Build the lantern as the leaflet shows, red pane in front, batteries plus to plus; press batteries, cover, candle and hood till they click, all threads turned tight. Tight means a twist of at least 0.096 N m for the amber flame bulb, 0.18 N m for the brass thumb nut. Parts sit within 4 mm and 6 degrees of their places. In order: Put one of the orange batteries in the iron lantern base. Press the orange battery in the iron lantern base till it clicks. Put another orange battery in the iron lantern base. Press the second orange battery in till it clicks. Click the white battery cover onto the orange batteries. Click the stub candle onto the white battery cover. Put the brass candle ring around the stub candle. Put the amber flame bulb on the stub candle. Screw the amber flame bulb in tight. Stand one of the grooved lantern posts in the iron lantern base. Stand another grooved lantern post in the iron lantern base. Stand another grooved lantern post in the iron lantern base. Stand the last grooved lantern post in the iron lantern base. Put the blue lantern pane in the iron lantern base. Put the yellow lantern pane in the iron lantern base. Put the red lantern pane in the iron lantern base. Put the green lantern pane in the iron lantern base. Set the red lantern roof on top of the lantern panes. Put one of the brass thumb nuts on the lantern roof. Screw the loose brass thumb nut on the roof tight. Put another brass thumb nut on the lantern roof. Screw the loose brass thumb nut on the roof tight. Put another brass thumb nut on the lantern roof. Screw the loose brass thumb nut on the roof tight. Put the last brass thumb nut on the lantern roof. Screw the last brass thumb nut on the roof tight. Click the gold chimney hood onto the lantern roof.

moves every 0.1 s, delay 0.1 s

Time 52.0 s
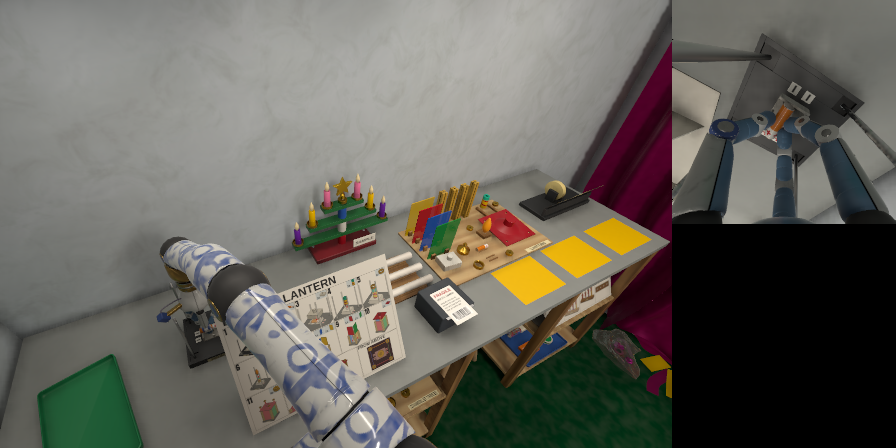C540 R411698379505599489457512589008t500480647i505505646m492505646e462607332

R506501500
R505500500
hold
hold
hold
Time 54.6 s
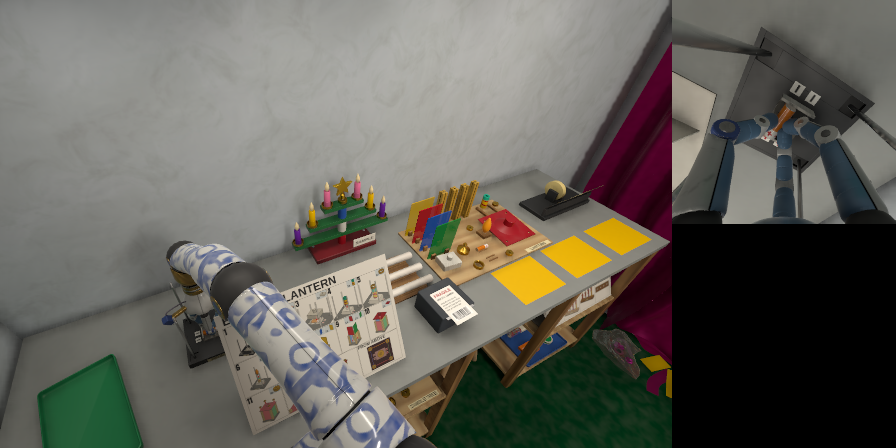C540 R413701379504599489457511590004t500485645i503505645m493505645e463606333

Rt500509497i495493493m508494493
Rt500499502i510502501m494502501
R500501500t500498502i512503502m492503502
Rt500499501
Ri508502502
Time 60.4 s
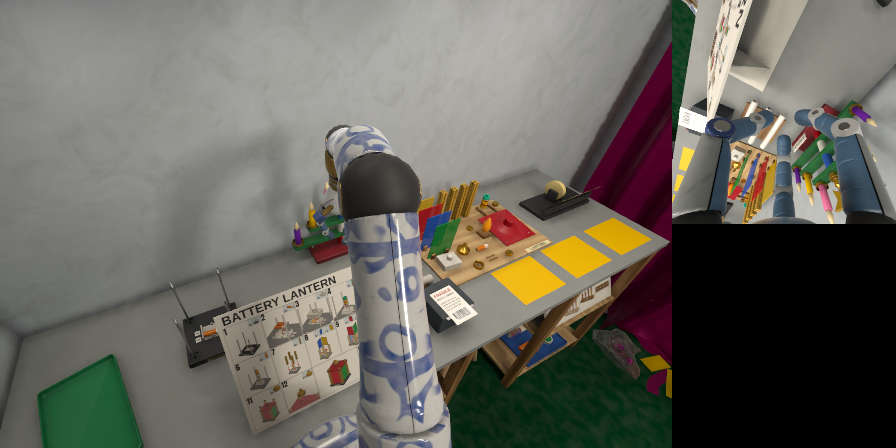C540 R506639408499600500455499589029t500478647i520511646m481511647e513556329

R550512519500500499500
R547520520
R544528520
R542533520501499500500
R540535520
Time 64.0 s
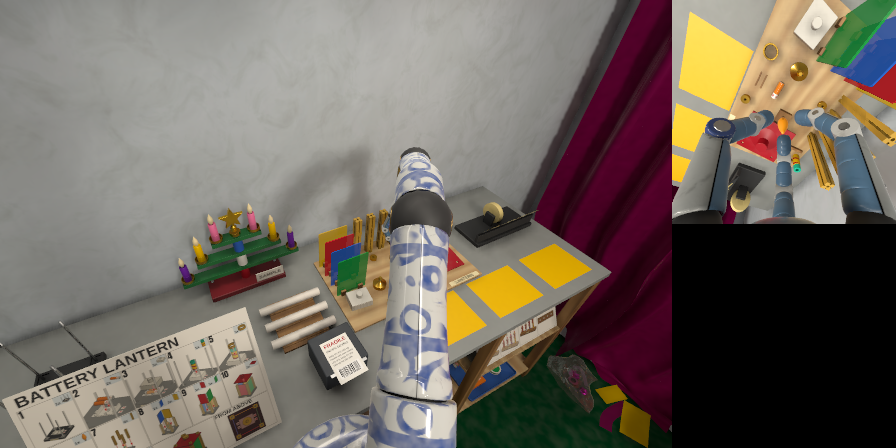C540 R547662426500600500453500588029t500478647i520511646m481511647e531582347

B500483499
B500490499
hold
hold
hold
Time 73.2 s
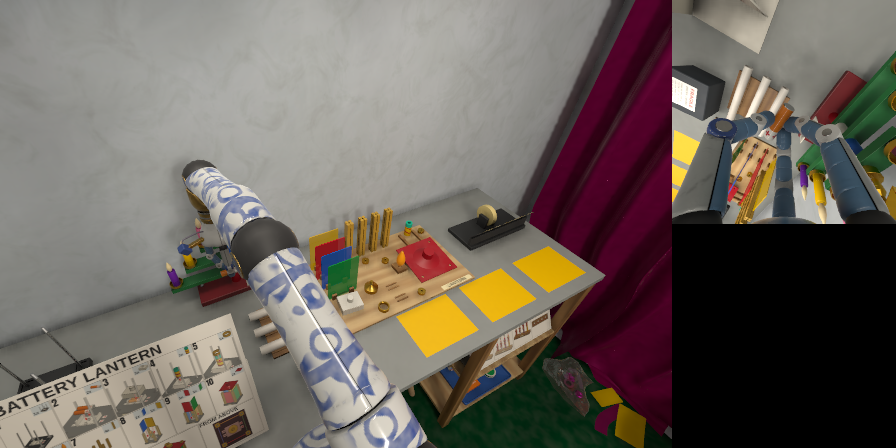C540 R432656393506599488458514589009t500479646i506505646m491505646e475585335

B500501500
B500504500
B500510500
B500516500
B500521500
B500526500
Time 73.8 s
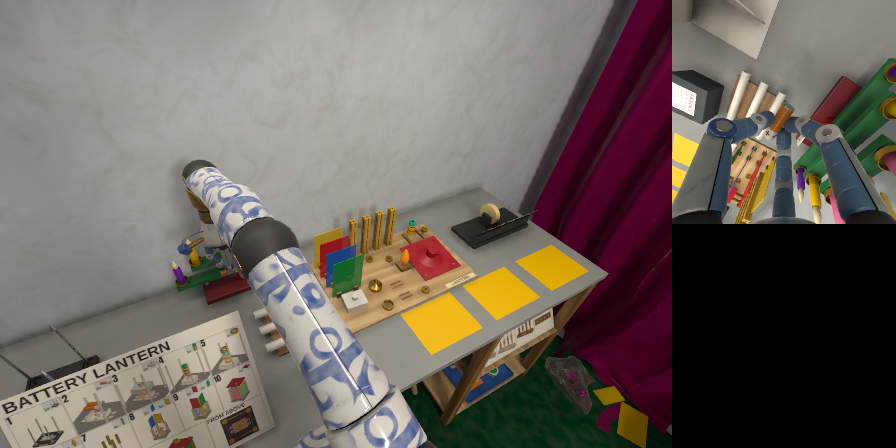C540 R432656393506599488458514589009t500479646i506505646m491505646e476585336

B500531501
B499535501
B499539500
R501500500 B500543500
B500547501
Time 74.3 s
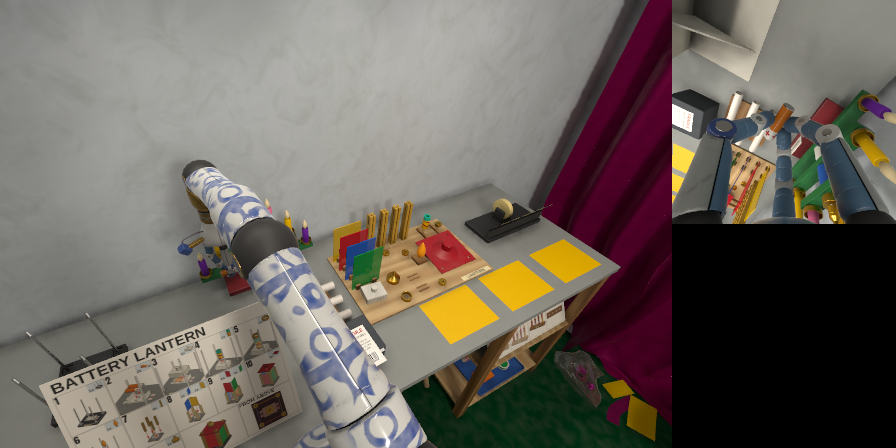C540 R431656393506599488458514589009t500479646i505505646m491505646e477585337

B500550501
B500552500
B500553500
B499555501
B499556501
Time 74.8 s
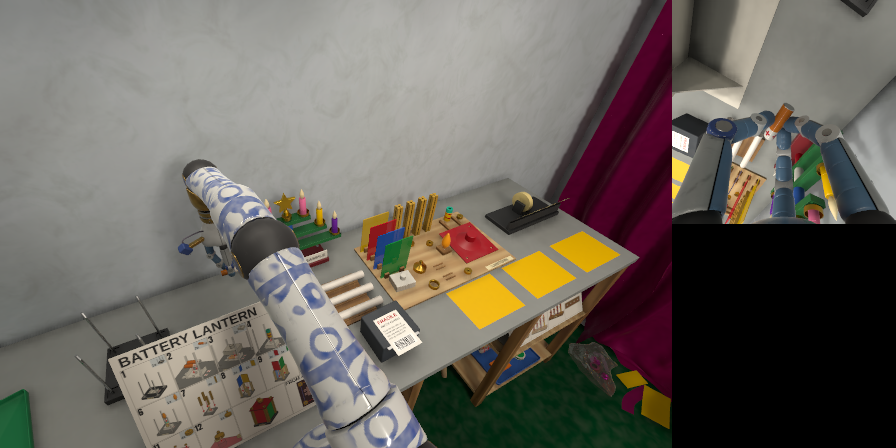C540 R432656393506599488458514589009t500479646i506505646m491505646e475585335

B500557501
B500556501
B500555501
B499554500
B499552500
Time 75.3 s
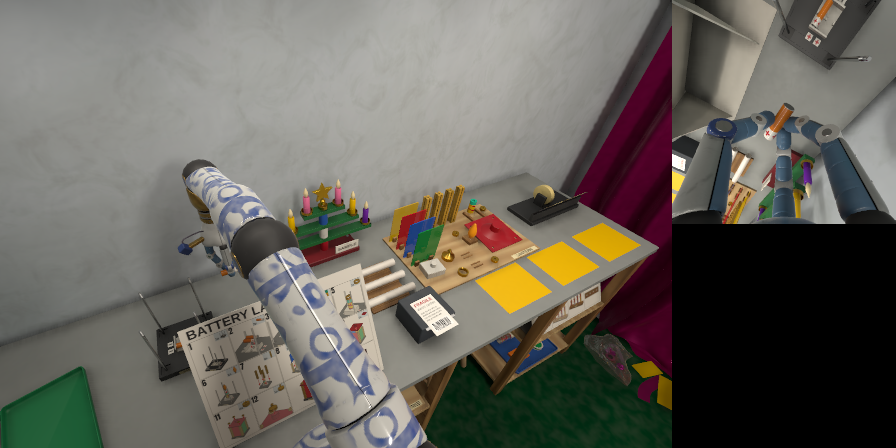C540 R432656393506599488457514589009t500479646i506505646m491505646e478585337

B500549501
B500546501
B500543500
B500539500
B500535501
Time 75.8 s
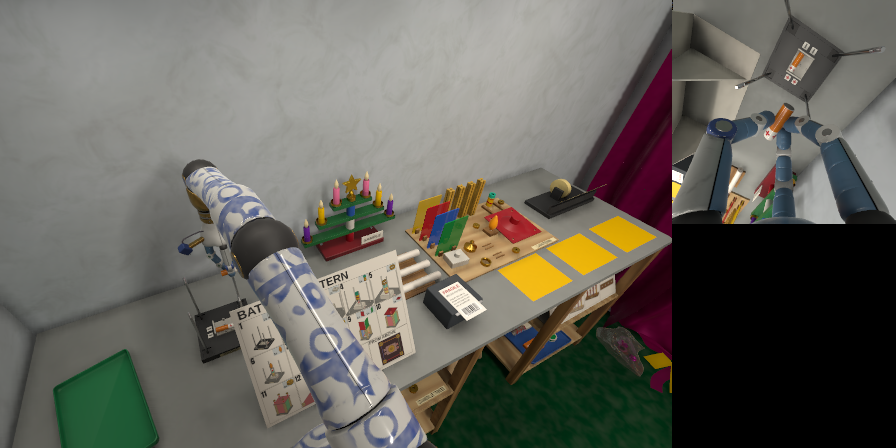C540 R432656393506599488457514589009t500479646i506505646m491505646e477585337

B499530501
B499526500
B500521500
B500515500
B500509500
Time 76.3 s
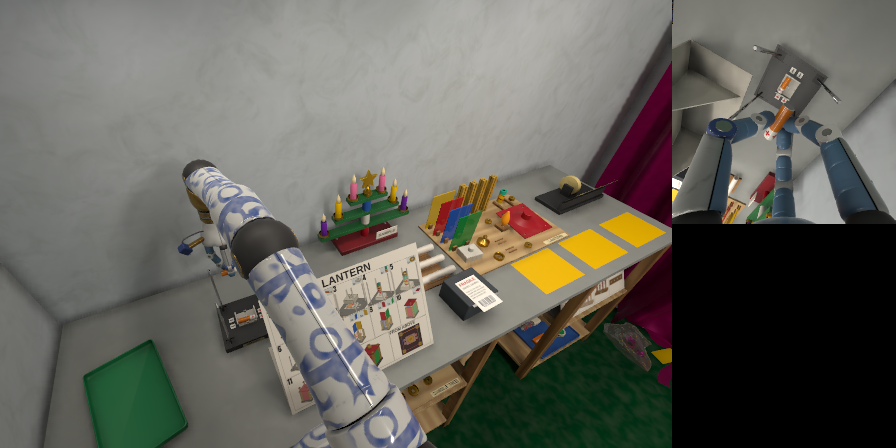C540 R432656393506599488458514589009t500479646i506505646m491505646e476585336

hold
hold
hold
hold
hold
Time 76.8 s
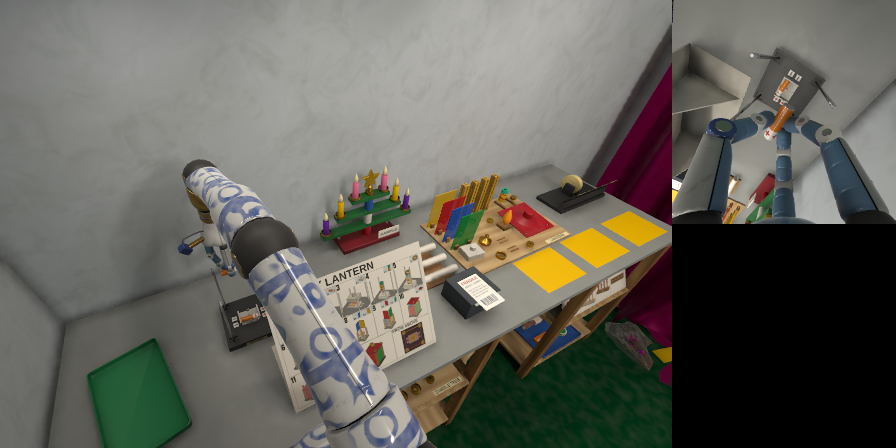C540 R432656393506599488458514589009t500479646i505505646m491505646e475585335

R501513502
R503527503
R503540505500499499500
R504546505
R503550505
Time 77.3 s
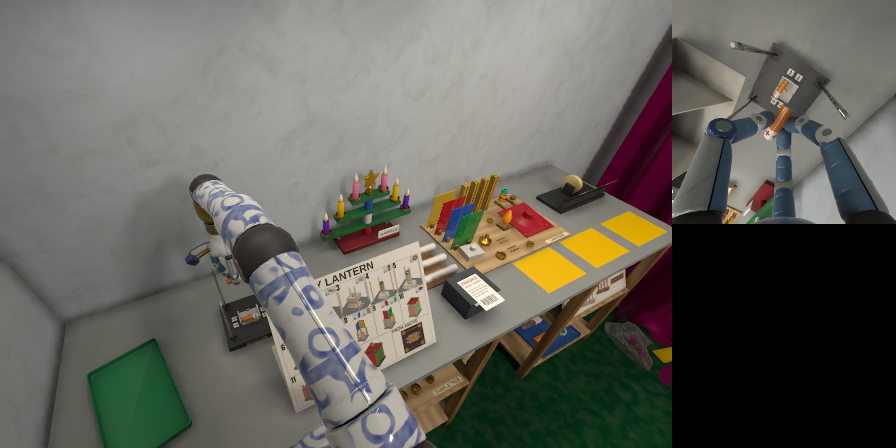C540 R433669395507599488457514589009t500479646i506505646m491505646e474590337

R502551504
R501551502
R501548501
R500537500
R500525500
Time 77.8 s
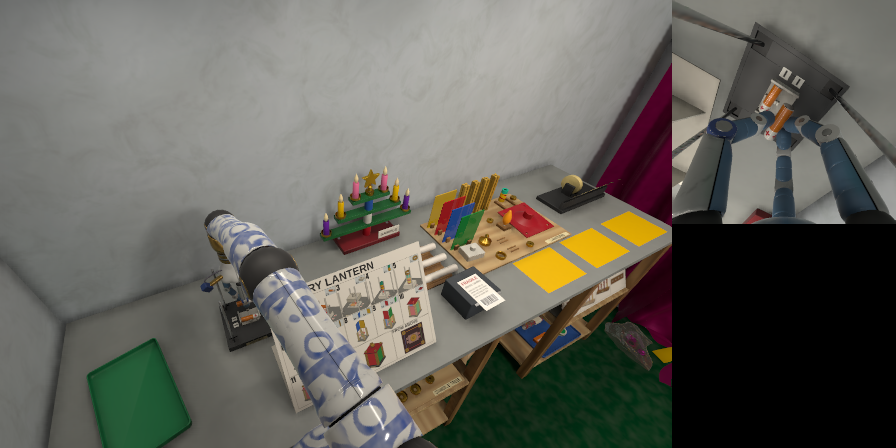C540 R434694396508599487457515589009t500479646i506505646m491505646e473605341

R500513500
hold
hold
hold
hold
R500501500
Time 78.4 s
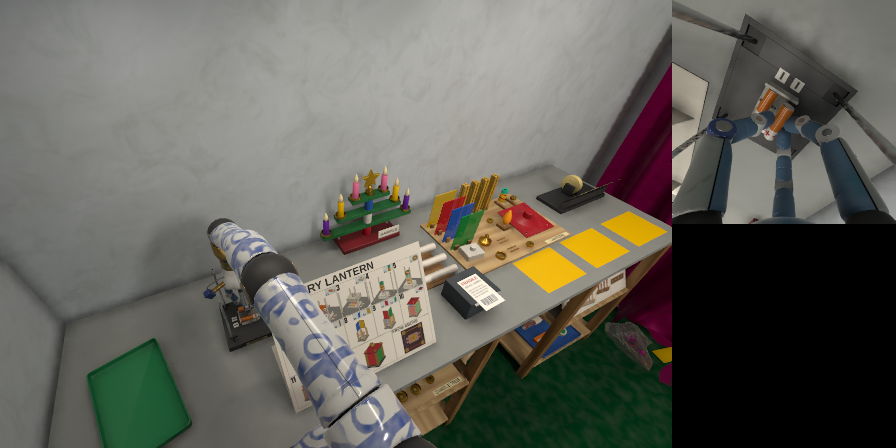C540 R434699396507599488457514589009t500479646i506505646m491505646e473609341

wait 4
R499501499
hold
hold
hold
R500502500
R501503499501499500500
R501504499
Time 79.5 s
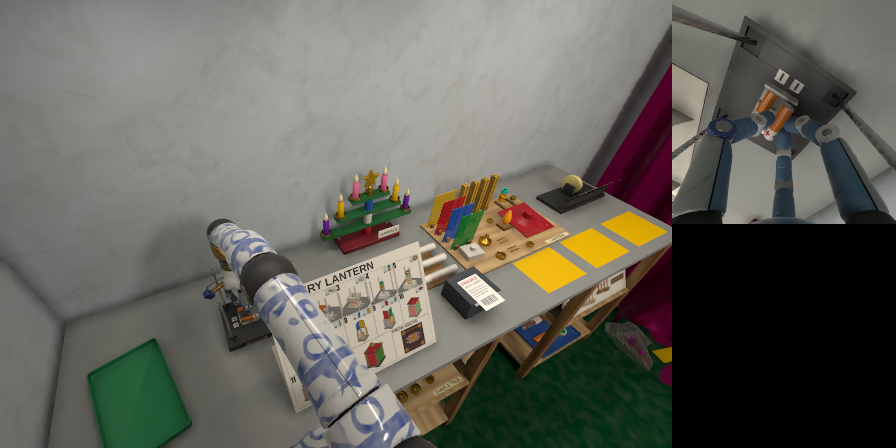C540 R433699396507599488457514589009t500479646i506505646m491505646e473609341

R501504499
R501505499
R500505500
R500504500
R500503500
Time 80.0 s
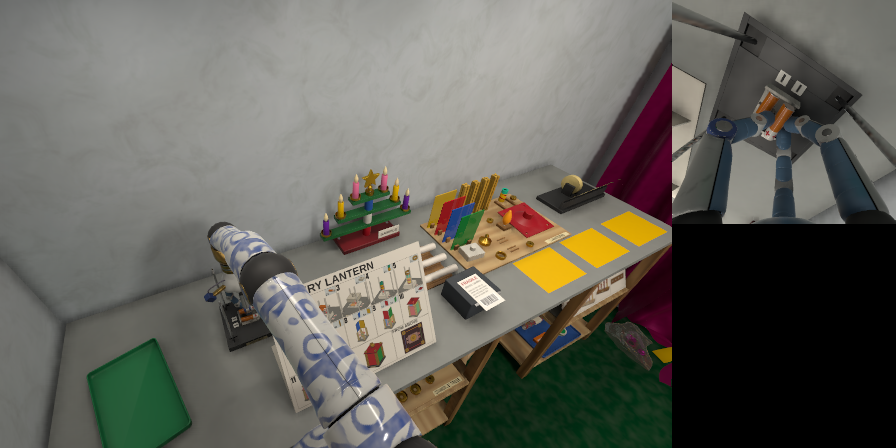C540 R434701396507599489456513589009t500479646i506505646m491505646e472609341

hold
hold
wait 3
R500502500t500514493i489490492m510491493
R500504500t500525486i477483480m523484482
R500504500t500534477i467477465m533479467
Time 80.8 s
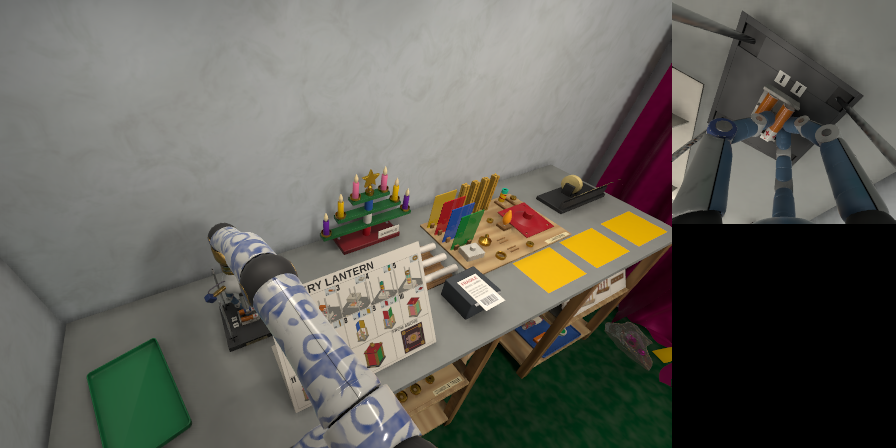C540 R434702396507599489456513589007t500480646i504505646m492504645e472609341

Rt500527484i474482476m525483478
Rt500509496i491494494m508494495
R500502499501501500500t500499501i501501501m498501501
R501499499502501501500t500498501i502501501m497501501
R502494497504501503500t500499500m498501500
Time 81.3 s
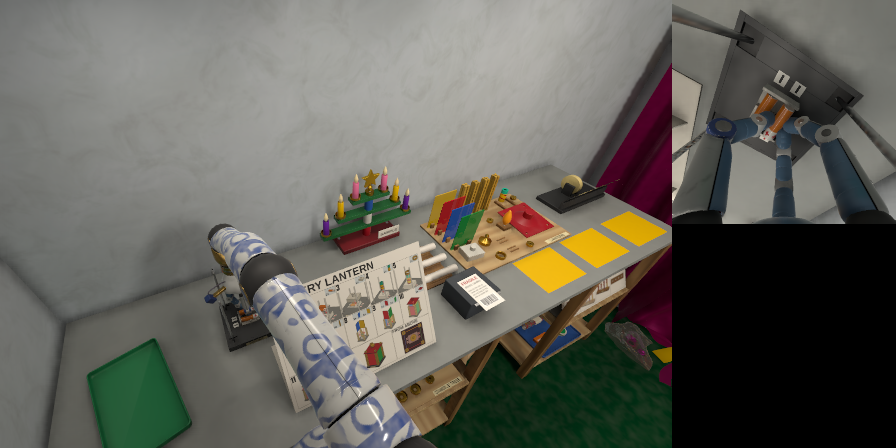C540 R434702396507599490457512589009t500480646i505506646m491505645e472607341

R503490495507501506500
R504488493509501507500i500499499
R504493495506501504500t500501500
Rt500502500
Rt500503500i506502500m496502501
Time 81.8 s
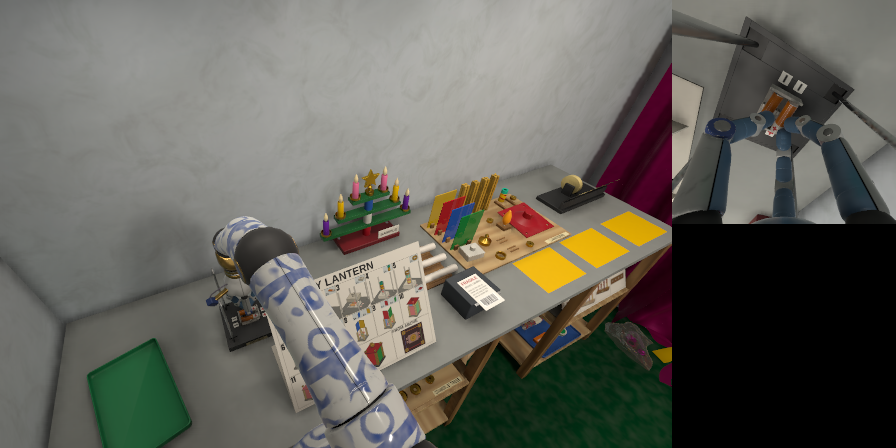C540 R435698394499600501458499591010t500479646i506505646m490505645e474591338

R500501501500500500500t500501501i500498501m500500502
R500500500t500504501i498497501m502499502
Rt500504501i497497501
Rt500506500i496497500m505497500
Rt500506500m506497500
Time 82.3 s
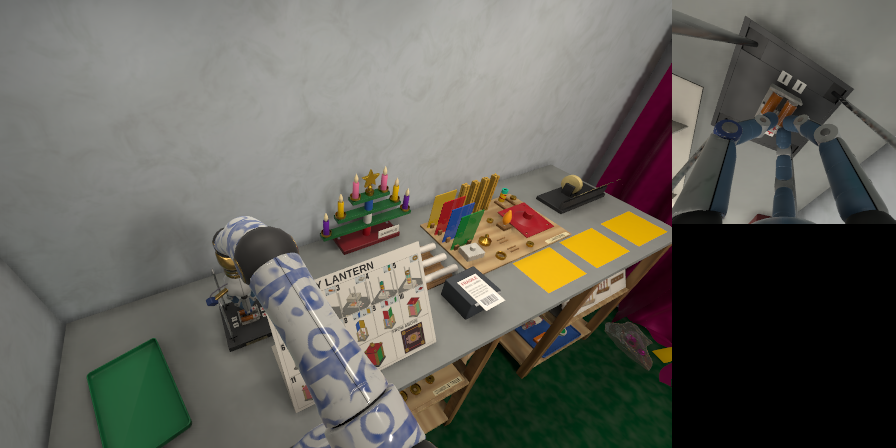C540 R435698394499600501458499591005t500485647i506503647m491505647e474591338

Rt500506499m505497499
R500502500t500506500
R500504500t500506500
R500506500t500506500
R501507500t500504498i494497497m507497497
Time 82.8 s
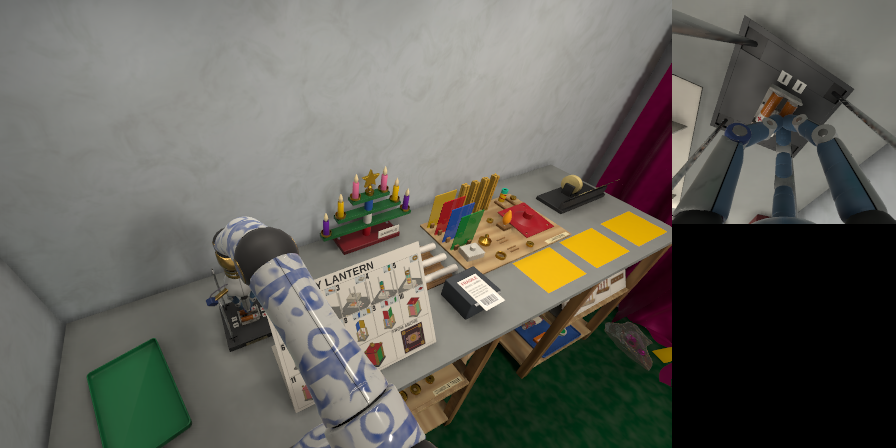C540 R435698394499600501458499591000t500491648i506503648m493503648e474591338

R501508500t500504497i493497496m507496496
R500510500t500504497i494497497
R500510500t500505497i493497496m508496496
R500509499
R500510499
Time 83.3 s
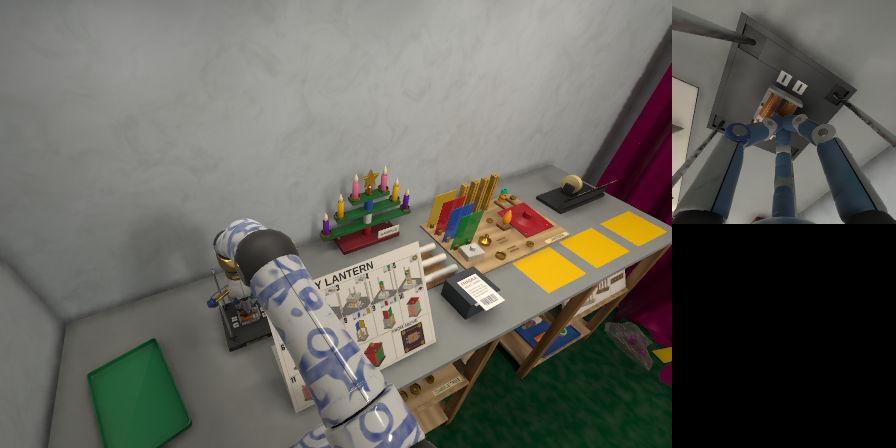C540 R434700395498600501458498591000t500491647i506502647m494503647e474593338

R500511499m507497497
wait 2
R500497498i493499497
R500482498t500505498m506497497
R500462500t500500499i498501498m501499498
R501450500t500492499i507505499m493504498
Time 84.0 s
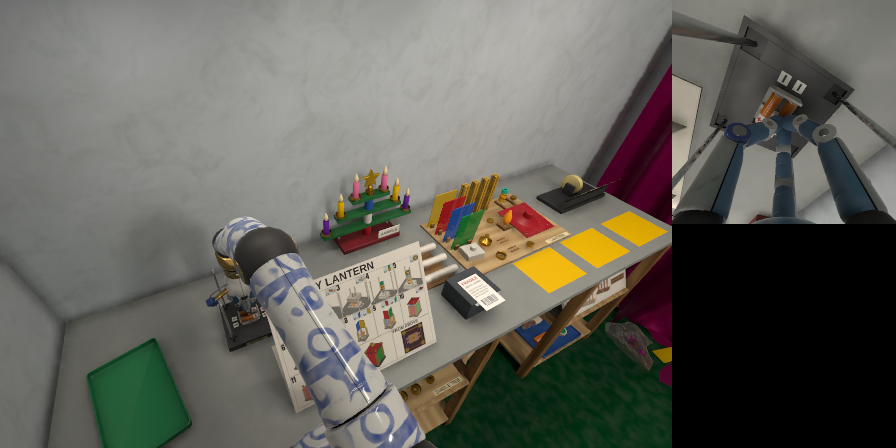C540 R435697394499600501458499591000t500492647i506503647m494503648e475590337

R502447501t500487499i513508499m487507499
R505448501t500488500i513508500m488507500
R514451503500499500500
R524457506501499500500
R536466509501498500500i501500500m499501500
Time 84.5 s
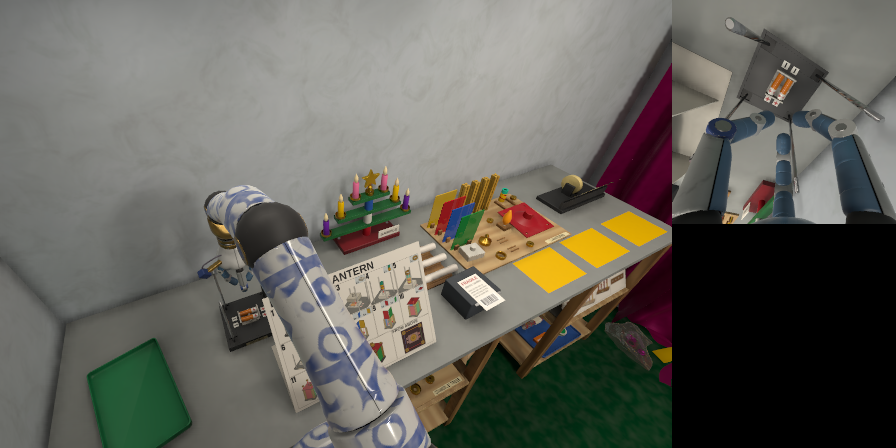C540 R438669395498600501457498590026t500479646i518511646m482510647e480574332

R544475510501498500500
R548481511501498500500
R550484512502498500500
R550486512502497500500
R550486511502497500500
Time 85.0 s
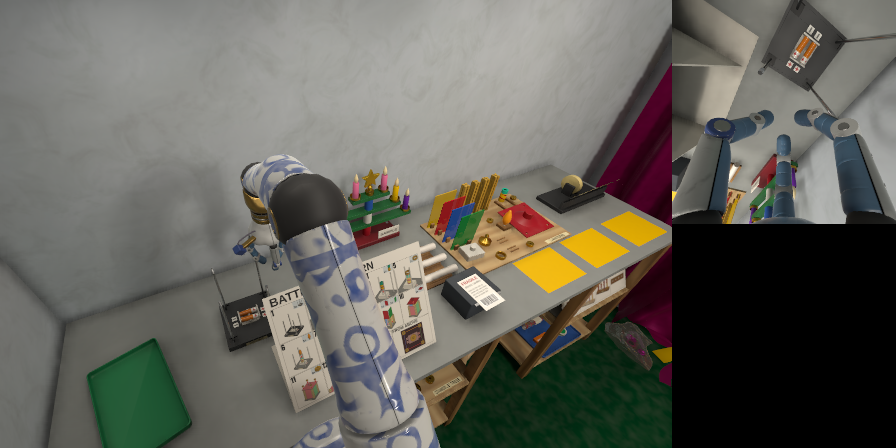C540 R460655400497600505454494589028t500478647i520511646m481511647e494562329

R550485511502498500500
R550485512502498500500
R550485512502497500500
R550486511502497500500
R550485511502498501500
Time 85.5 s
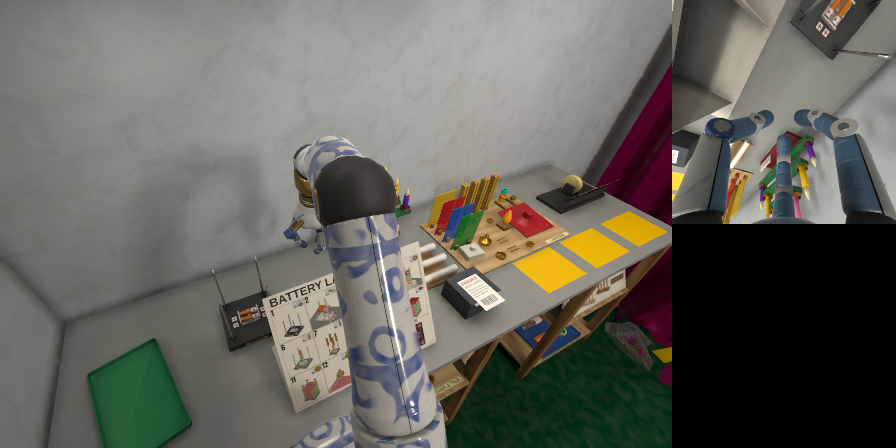C540 R487647407496600509449490586028t500478647i520511646m481511647e507556328

R550485512502498501500
R550485512502498500500
R549486512502497500500
R549486512502497500500
R550487512502498500500
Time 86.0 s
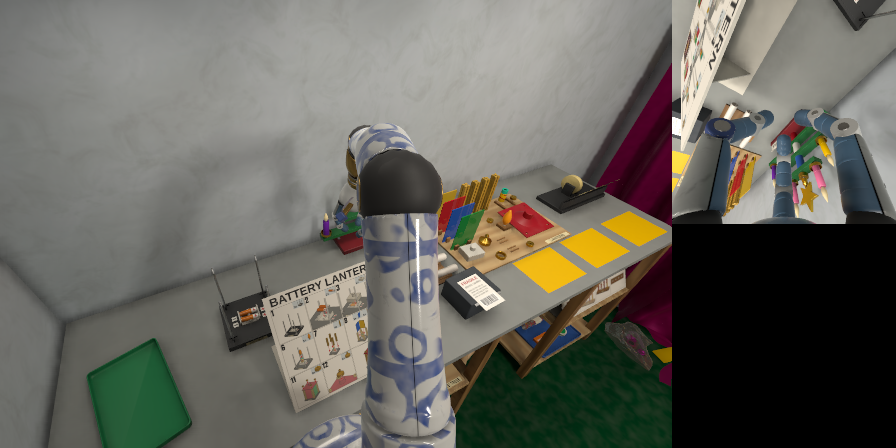C540 R514638414494599512446487583028t500478647i520511646m481511647e519554328

R551492513502498500500
R550499515503497501500
R549509517504496501500
R547519517504496501500
R542527518503496501500
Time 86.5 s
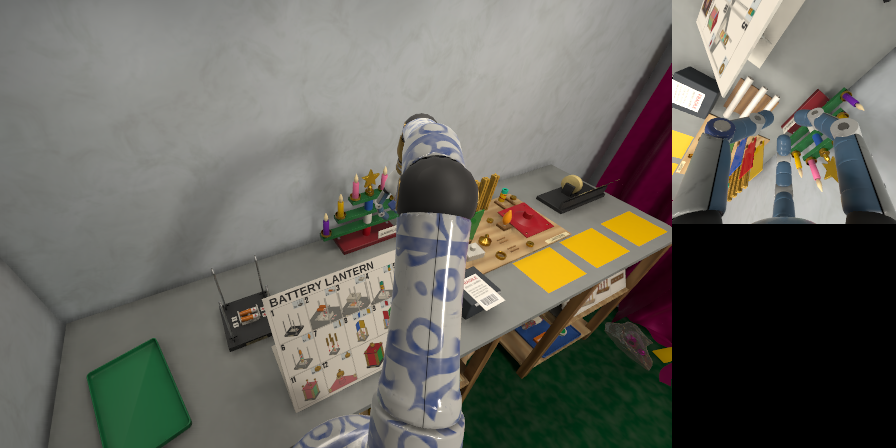C540 R541635422492598517441482579028t500478647i520511646m481511647e532559332

R539532518503496501500
R538535518504497501500
R537533518504497501500
R529526514504497500500
R519518509503498500500
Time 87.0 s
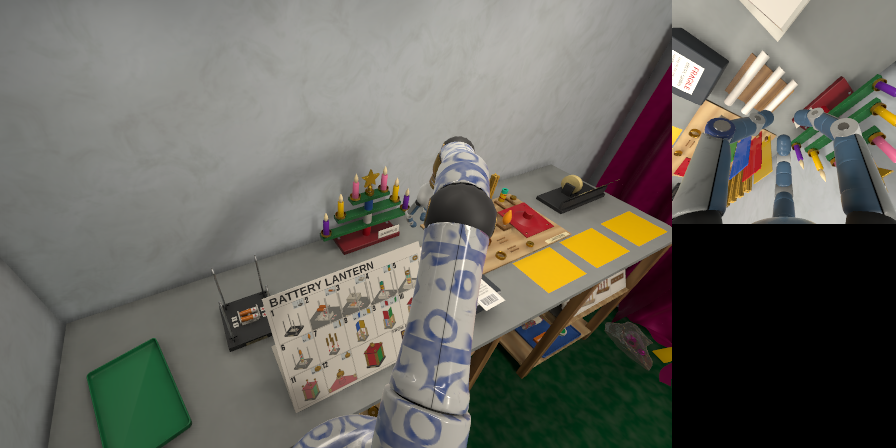C540 R562651431489597521436477573028t500478647i520511646m481511647e545576342

R508509504
R503504502
hold
hold
hold
B500496500
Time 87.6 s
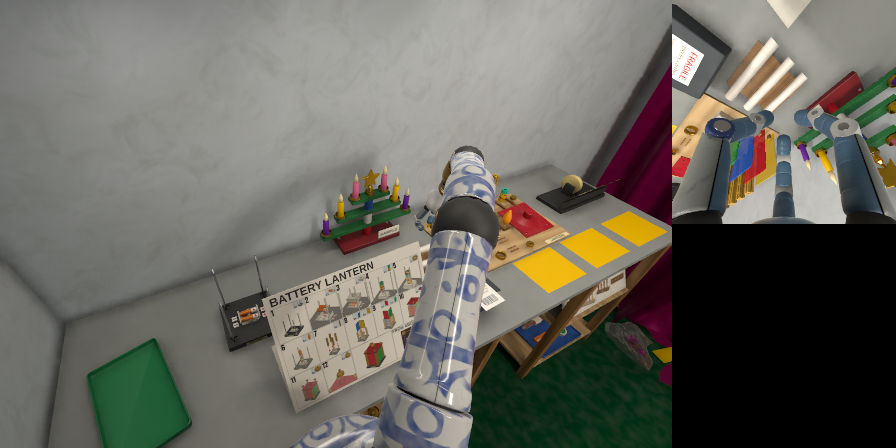C540 R568655434488597523435475572028t500478647i520511646m481511647e549582344

B500488500
B500479499
B499471499
B499464499
B500458499
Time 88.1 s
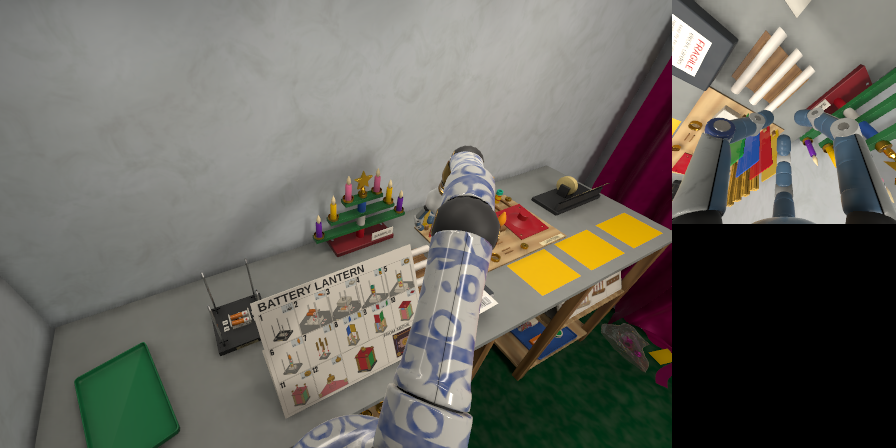C540 R568655434488597523435475572028t500478647i520511646m481511647e549581344

B500454499
B499451499
B499450498
B499450498
B499453499
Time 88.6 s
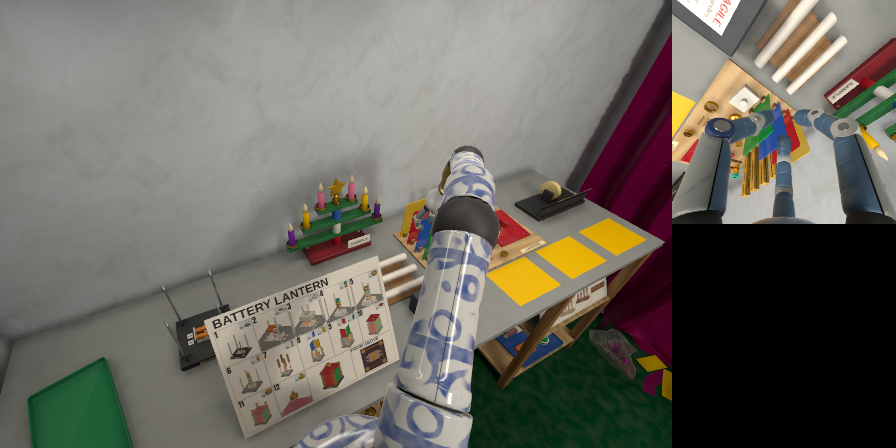C540 R567655434488597523435475572028t500478647i520511646m481511647e548582344

B500457499
B500463499
B500470499
B499478499
B499486499
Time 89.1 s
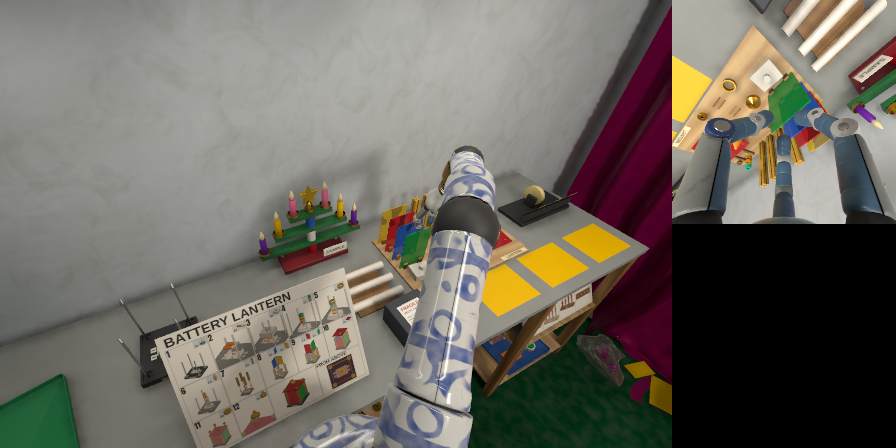C540 R567656434488597523435475572028t500478647i520511646m481511647e548582343

hold
hold
hold
hold
R499513501
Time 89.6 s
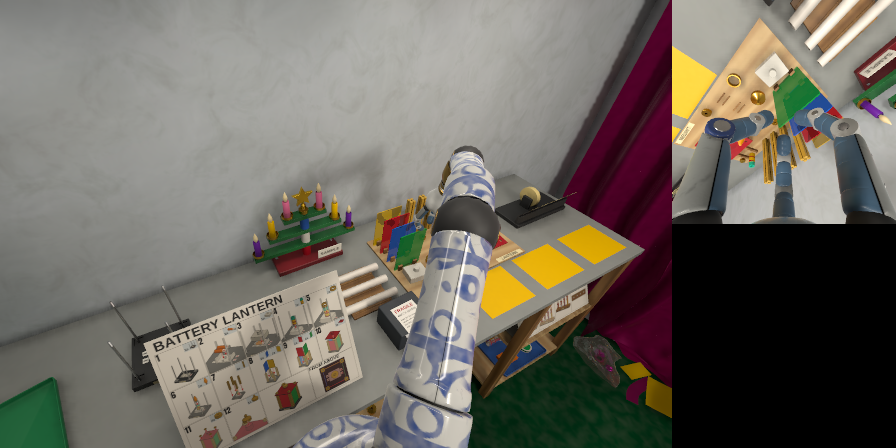C540 R567655434488597523435475572028t500478647i520511646m481511647e549582344

R497527501
R497540501
R497546502
R496549502
R496548502
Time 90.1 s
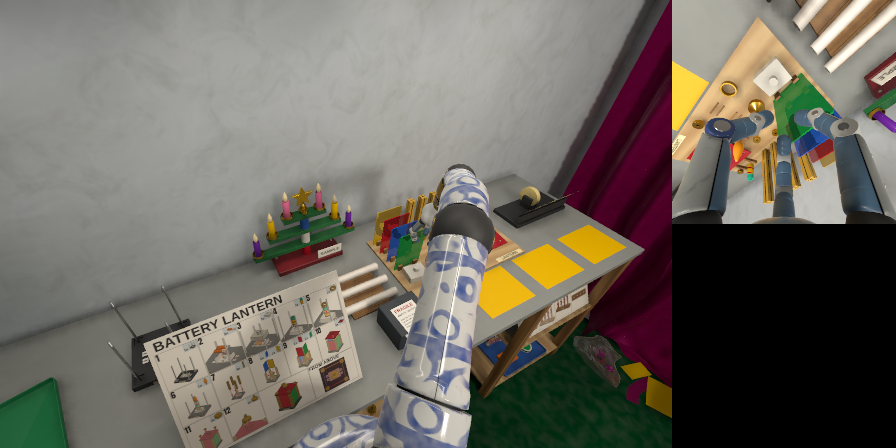C540 R566670435488597523435475572028t500478647i520511646m481511647e549587346

R498538501
R499526500
R500513500
hold
hold
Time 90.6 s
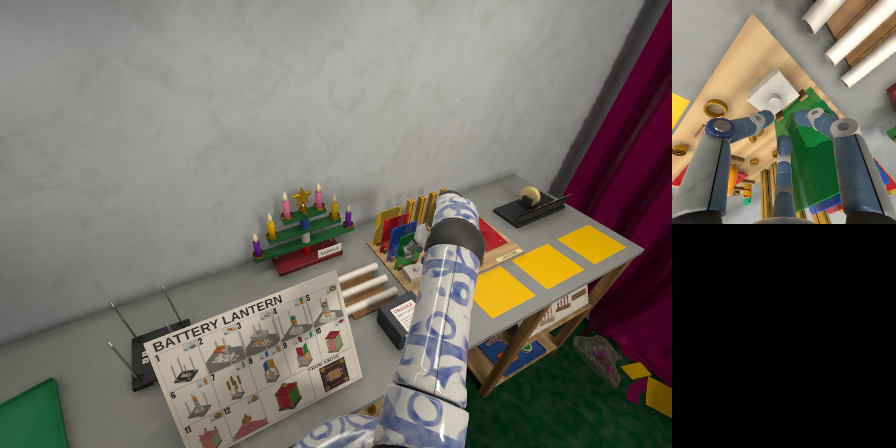C540 R565687435488597523435475572028t500478647i520511646m481511647e550596349

hold
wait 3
R501513499
R502524499501500500500
R502528500
R501524500
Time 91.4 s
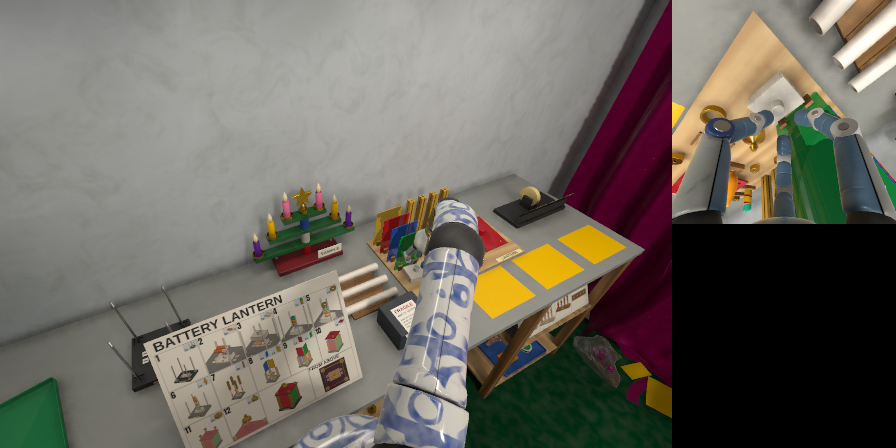C540 R566693435488596524435474572028t500478647i520511646m481511647e550599349

R500518499
R500511499
hold
hold
Rt500502500i498499500m503499500
Rt500504500i496498500m505498500
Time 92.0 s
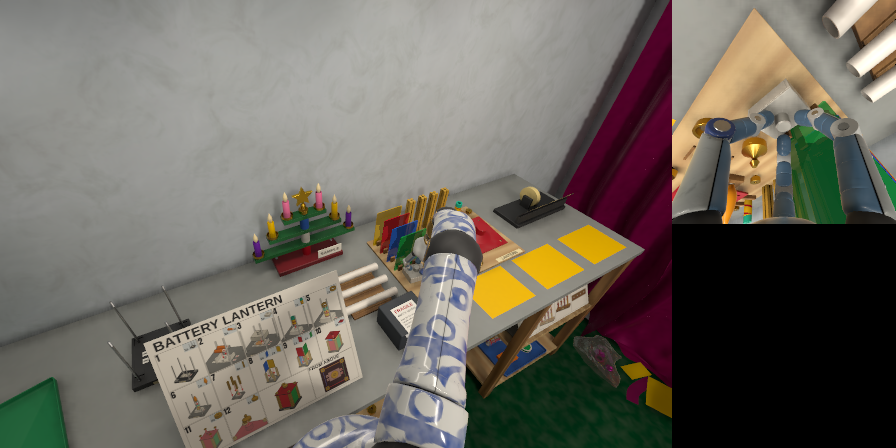C540 R566700435488596524435474572028t500478646i520511646m481511647e551604350

R499502501500500501500i496498500
Rt500504500i496498500m505497500
R500501500t500504500i496498500m504497500
Rt500504500i496498500m505497500
Rt500499500i496498500m500500499
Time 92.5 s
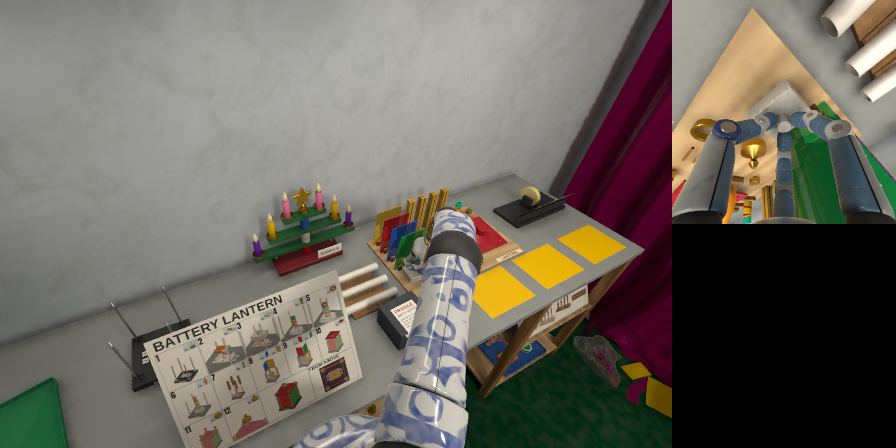C540 R566700435487596524435474572017t500484647i515508647m486508647e551605350

Rt500502499i497498498m505497497
Rt500506497i493496496m509495495
Rt500508496i491495494m511493494
Rt500506497i493496496m508495496
hold
hold
